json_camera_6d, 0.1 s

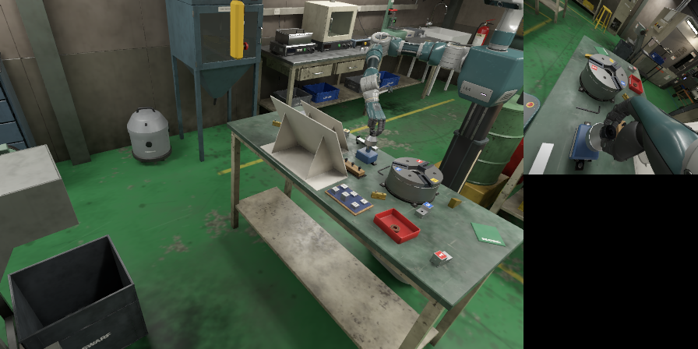R 527 -199 1459, -4 81 58, 25 57 -78, 21, tips 14 27 124, 24 62 125, 6 64 126, -10 43 56, -22 42 51. Base. Camera 1618, 6 -82 -58
{"arm": {"position": [0.527, -0.199, 1.459], "rotation": [0.966, -0.113, 0.231, 0.254, 0.571, -0.781], "gripper": 0.021, "thumb": [0.014, 0.027, 0.124], "index": [0.024, 0.062, 0.125], "middle": [0.006, 0.064, 0.126], "ring": [-0.010, 0.043, 0.056], "little": [-0.022, 0.042, 0.051]}, "base": [0.000, 0.000, 0.000]}

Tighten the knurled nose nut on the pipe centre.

{"arm": {"position": [0.525, -0.198, 1.457], "rotation": [0.973, -0.099, 0.209, 0.227, 0.569, -0.790], "gripper": 0.005, "thumb": [0.015, 0.041, 0.121], "index": [0.023, 0.058, 0.124], "middle": [0.006, 0.057, 0.123], "ring": [-0.010, 0.042, 0.056], "little": [-0.021, 0.042, 0.051]}, "base": [0.000, 0.000, 0.000]}
